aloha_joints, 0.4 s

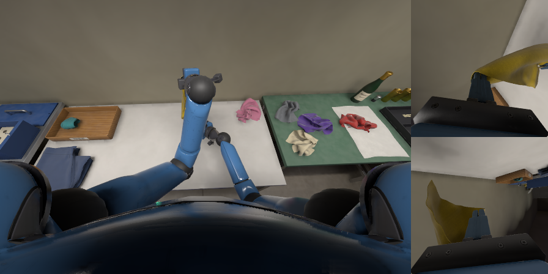R joints -20 3 94 57 -36 -61, 569 78 204, 62 75 -23, -78 63 -5, 2. L joints -33 31 126 -46 -103 100, 580 78 492, 82 30 -48, -50 -2 -87, 2. Torso joints 752. Base. Head 0 60. Camera 97 0 861, 50 0 -87, 0 -100 0
[-0.573, 0.534, 2.201, -0.797, -1.804, 1.746, 0.02, -0.347, 0.044, 1.644, 0.989, -0.634, -1.067, 0.02, 0.752, 0.000, 0.000, 0.000, 0.001, 1.048]

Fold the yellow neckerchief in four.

[-0.542, 0.503, 2.257, -0.720, -1.780, 1.444, 0.00, -0.336, 0.029, 1.703, 0.874, -0.661, -1.024, 0.04, 0.752, 0.000, 0.000, 0.000, 0.000, 1.048]
